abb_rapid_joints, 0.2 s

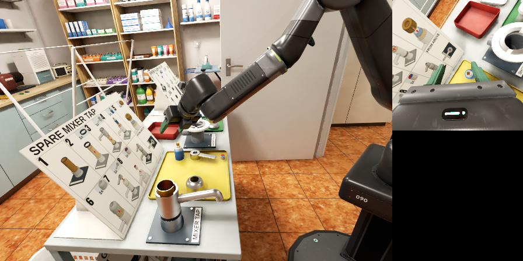R joints 47 50 78 -60 25 -75, 463 -603 995, 12 -68 -73, -96 11 -27, 66. Torso joints 478. Camera 793 -28 1308, -55 -71 -45, -77 64 -8
MoveAbsJ [47.1,49.9,78.0,-60.0,25.4,-74.9], vmax, fine, tool0;
g_MoveTo 65.7;
Set_torso [478.2];

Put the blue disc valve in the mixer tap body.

MoveAbsJ [48.3,49.6,80.4,-64.0,21.7,-80.7], vmax, fine, tool0;
